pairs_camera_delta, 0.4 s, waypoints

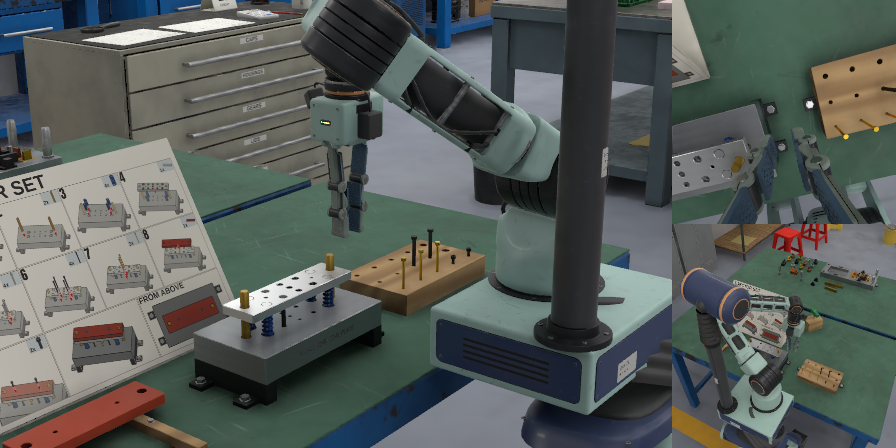R 17 -6 1618, 1 95 31, 63 -25 73, 21. Base. Camera 1484, -1 -95 -32

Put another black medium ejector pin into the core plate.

position x=+96 y=-15 z=+128 rotation rx=+0.5 ry=+0.1 rz=-0.4 | base forward=+0 left=+0 turn_left=+0.0
